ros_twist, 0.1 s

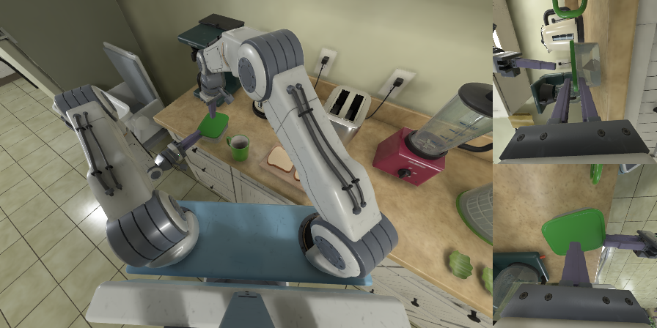R 770 171 119, 13 16 -98, -78 63 0, 0. L 712 239 55, 79 -61 0, 0 0 -100, 16. Camera 228 3 621, 51 2 -86, 4 -100 0

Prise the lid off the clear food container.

right_twist: {linear: {x: 0.004, y: 0.002, z: 0.005}, angular: {x: 0.00, y: 0.00, z: 0.00}}
right_gripper: {position: 0.040}
left_twist: {linear: {x: 0.000, y: 0.000, z: 0.000}, angular: {x: 0.00, y: 0.00, z: 0.00}}
left_gripper: {position: 0.000}
